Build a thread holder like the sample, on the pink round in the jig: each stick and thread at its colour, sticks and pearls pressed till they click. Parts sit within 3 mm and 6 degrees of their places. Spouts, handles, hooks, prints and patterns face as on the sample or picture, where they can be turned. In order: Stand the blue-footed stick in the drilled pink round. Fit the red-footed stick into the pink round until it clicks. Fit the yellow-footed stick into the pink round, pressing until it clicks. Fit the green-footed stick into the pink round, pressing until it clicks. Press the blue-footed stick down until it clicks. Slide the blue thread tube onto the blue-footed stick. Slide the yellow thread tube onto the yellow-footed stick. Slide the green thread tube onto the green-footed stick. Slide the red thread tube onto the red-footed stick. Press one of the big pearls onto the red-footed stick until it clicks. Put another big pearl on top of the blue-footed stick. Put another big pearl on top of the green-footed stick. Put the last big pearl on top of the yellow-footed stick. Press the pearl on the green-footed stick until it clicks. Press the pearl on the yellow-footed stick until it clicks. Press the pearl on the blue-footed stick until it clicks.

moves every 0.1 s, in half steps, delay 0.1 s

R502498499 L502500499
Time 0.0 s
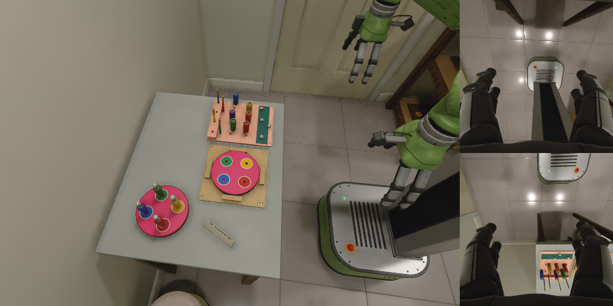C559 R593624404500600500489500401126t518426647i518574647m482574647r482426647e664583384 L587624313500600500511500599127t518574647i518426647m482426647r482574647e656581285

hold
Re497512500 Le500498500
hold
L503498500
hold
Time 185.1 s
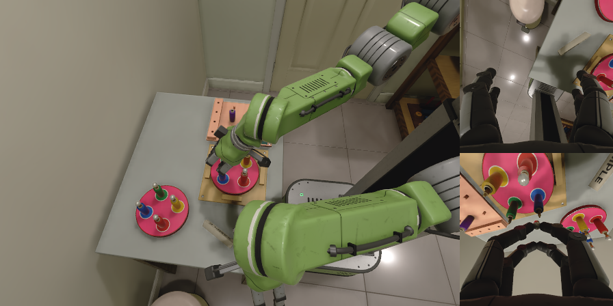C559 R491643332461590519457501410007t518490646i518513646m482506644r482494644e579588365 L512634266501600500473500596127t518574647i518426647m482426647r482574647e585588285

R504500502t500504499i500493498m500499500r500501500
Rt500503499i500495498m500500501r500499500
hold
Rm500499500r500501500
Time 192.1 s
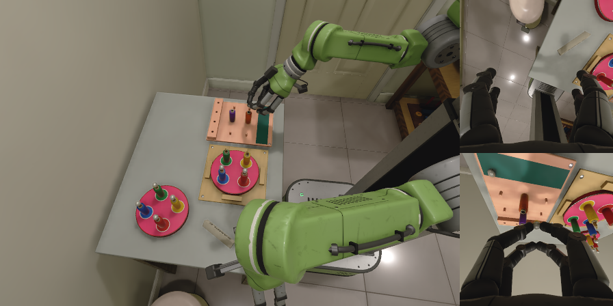C559 R517642377443582496508500400008t518489646i518513646m482506644r482492644e630598390 L513634266501600500473500596127t518574647i518426647m482426647r482574647e585588285

R432486408i500494498m500499500r500501500
R432494408t500506498i500492497m500497499r500503499
R436500410t500507497i500490496m500495498r500505498
R441506414t500508497i500488495m500494497r500506497
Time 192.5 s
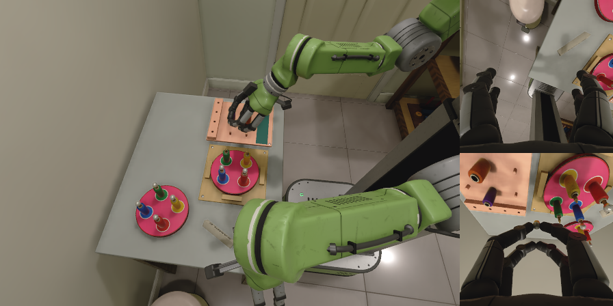C559 R500639356444583496508501400008t518489646i518513646m482506644r482493644e607598386 L512634266501600500473500596127t518574647i518426647m482426647r482574647e585588285

R456512435t500509496i500487494m500493496r500507496
R471516459t500510496i500485494m500492496r500508496
R487514482i500486494
Ri500487495m500493497r500507497
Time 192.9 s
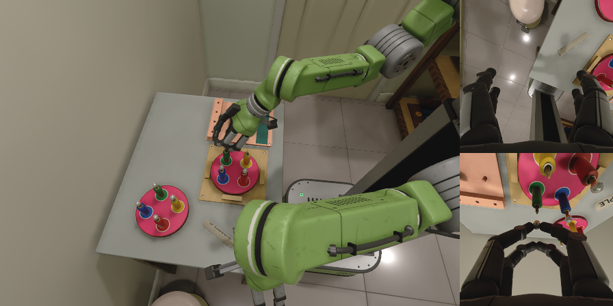C559 R493642345444583496508500400007t518489646i518513646m482505643r482493644e598598381 L512634266501600500473500596127t518574647i518426647m482426647r482574647e585588285

Rt500508497i500489496m500495498r500505498
Rt500505498i500494498m500500501r500500501
hold
R503508500504500499500r500501500
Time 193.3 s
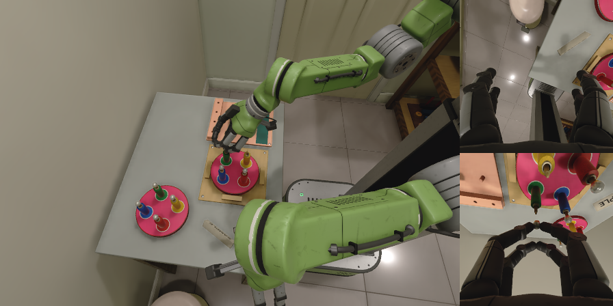C559 R493642346444582495508500400008t518489646i518513646m482506644r482492645e598598381 L513634266501600500473500596127t518574647i518426647m482426647r482574647e585588285

R504518502507500500500t500504498r500501499
R502518503507500500500i500494498m500499499
R501514502
R503510500
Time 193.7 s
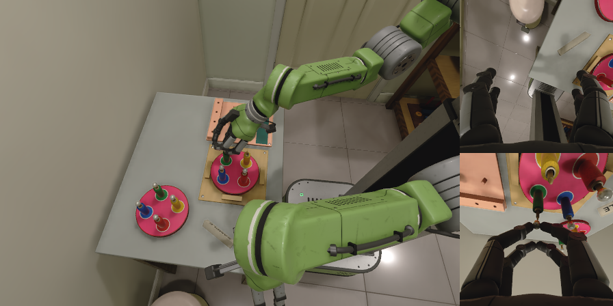C559 R493646346444583499508505400008t518489646i518513646m482506644r482492644e597599381 L513634266501600500473500596127t518574647i518426647m482426647r482574647e585588285

R503510500i500493498
R503508500
R503506500
R503504500
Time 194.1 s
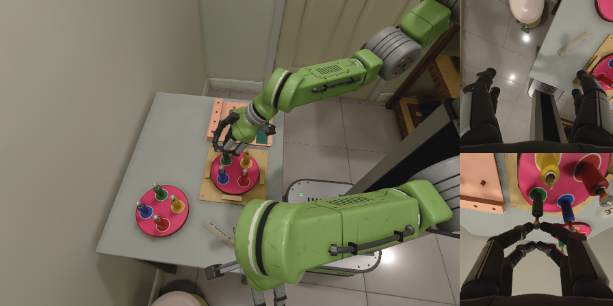C559 R493648346444583499508505400008t518489646i518513646m482506644r482492644e597599381 L513634266501600500473500596127t518574647i518426647m482426647r482574647e585588285

Rt500507498i500492497m500497499r500503499
Rt500508497i500490496m500495498r500505498
Rt500509496i500489495m500494497r500506497
Rt500507497i500491497m500495498r500505498
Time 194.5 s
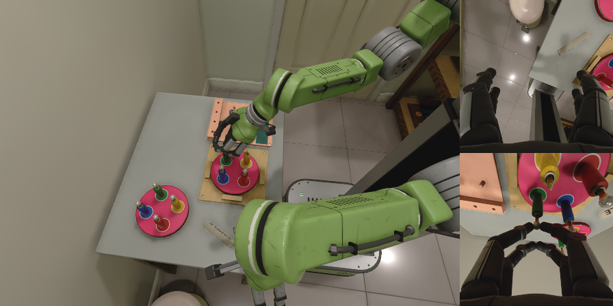C559 R493648346444583499508504400007t518489646i518513646m482505644r482493644e597599381 L513634266501600500473500596127t518574647i518426647m482426647r482574647e585588285

R502500503t500502499i500497499m500499499r500501499
Rt500499500i500501500m500501500r500499500
Rt500498500i500501500m500502500r500498500
R503500500498500501500t500498500i500502500m500503500r500498500
Rt500497500i500502500m500503500r500497500
